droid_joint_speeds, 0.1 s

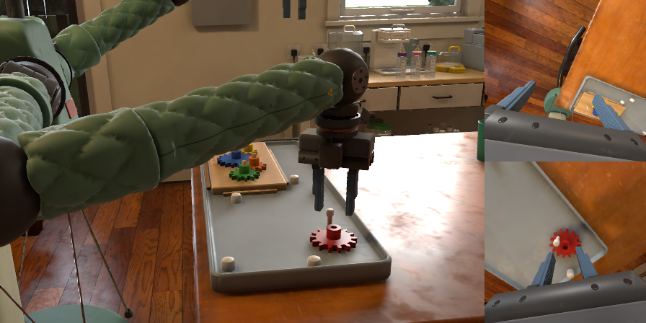R joints -30 91 38 113 93 -97 -27, 587 -625 92, 0 0 -100, 77 -64 0, 40. L joints 118 31 -92 88 -67 103 -121, 786 88 367, 0 0 -100, 0 -100 0, 110. Torso joints 443. Camera 253 -1308 420, 24 92 -32, 96 -26 -3

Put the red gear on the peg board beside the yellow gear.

[-0.05, -0.02, -0.07, 0.01, -0.06, 0.10, 0.00, 0.63, 0.00, 0.00, 0.00, 0.00, 0.00, 0.00, 0.00, 0.00, 0.001]
